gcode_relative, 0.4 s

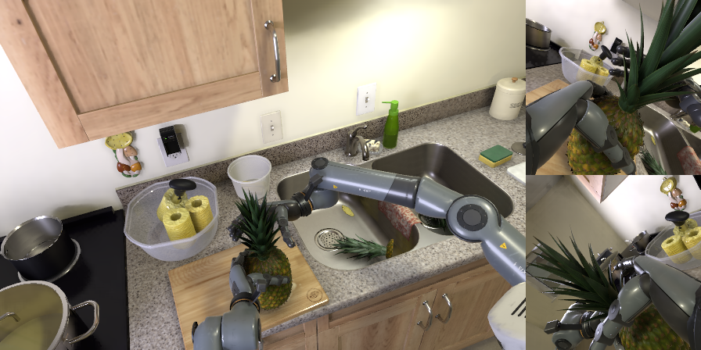R 544 267 1161, -75 65 -13, 65 76 1, 96, tips 17 -33 111, 30 116 118, 6 117 118, -19 117 115. L 539 266 1065, 49 -76 -43, -84 -54 0, 96, tips 16 25 117, 28 -99 124, 6 -105 125, -18 -107 121. Camera -50 366 1844, 76 -17 -63, -30 -95 -11

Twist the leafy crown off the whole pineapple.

T1 G91 G1 X-1.5 Y-1.3 Z0.0 A-0.4 B0.2 C-12.6 S96.0
T1 M100 (thumb) 0.3 6.2 6.4
T1 M100 (index) -0.4 -2.8 0.8
T2 G91 G1 X0.0 Y0.0 Z0.0 A0.0 B0.0 C0.0 S95.3
T2 M100 (thumb) 1.2 0.2 -0.7
T2 M100 (index) 0.0 0.1 0.0
T2 M100 (ring) 0.1 -0.5 0.1
